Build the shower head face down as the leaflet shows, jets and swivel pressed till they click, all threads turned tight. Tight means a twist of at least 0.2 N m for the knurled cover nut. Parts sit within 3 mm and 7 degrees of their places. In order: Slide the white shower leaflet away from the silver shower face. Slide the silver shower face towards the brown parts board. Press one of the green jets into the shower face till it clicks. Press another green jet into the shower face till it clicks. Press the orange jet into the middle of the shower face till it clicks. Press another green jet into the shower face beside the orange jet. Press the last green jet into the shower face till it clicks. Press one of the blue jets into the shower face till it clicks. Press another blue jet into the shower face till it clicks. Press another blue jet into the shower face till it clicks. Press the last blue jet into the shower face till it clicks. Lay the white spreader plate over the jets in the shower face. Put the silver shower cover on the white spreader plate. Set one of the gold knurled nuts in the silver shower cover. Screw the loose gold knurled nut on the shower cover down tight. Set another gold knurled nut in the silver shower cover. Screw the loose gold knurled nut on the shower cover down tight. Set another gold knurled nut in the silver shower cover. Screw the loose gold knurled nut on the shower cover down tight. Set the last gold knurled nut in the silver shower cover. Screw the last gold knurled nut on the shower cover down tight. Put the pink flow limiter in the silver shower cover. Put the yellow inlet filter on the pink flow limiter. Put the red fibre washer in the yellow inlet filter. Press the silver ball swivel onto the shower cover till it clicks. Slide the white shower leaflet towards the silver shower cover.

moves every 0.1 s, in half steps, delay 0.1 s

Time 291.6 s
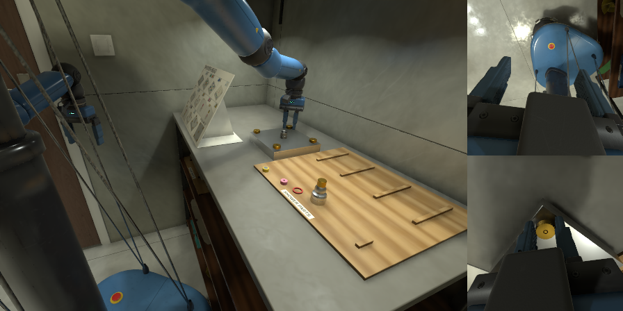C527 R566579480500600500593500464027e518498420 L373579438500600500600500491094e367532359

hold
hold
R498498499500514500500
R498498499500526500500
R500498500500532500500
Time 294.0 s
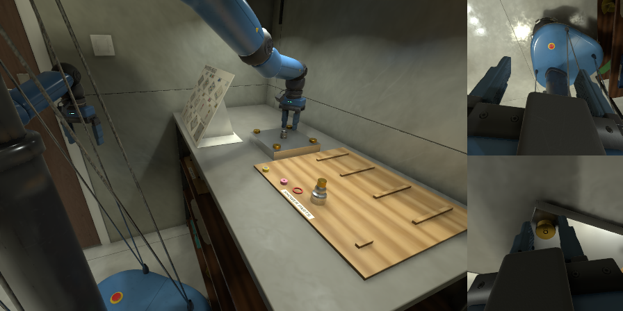C527 R566579480500600500577500436038e518498420 L373579438500600500600500491094e367532359

R500480500
R498470499
R498464499
R496470483500502500493
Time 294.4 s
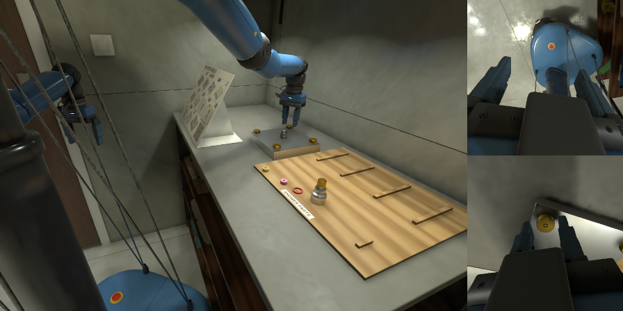C527 R566574480500600500577500436038e517500419 L373579438500600500600500491094e367532359

R490480456500506500500
R481490429500510500500
R477496410500514500500
R475500397499516502500
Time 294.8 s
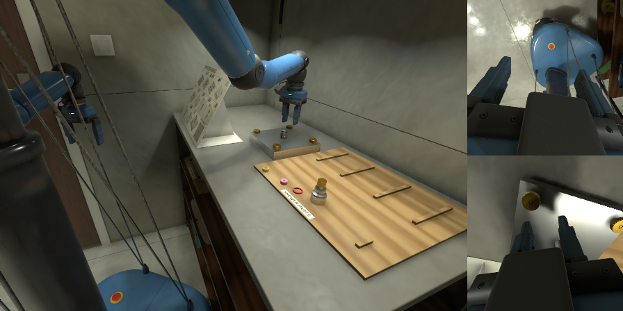C527 R562570467501600500572500431031e510517405 L373579438500600500600500491094e367532359

R473502393499516502500
R473502393500516500500
R473502393497516501500
R473502393497516501500
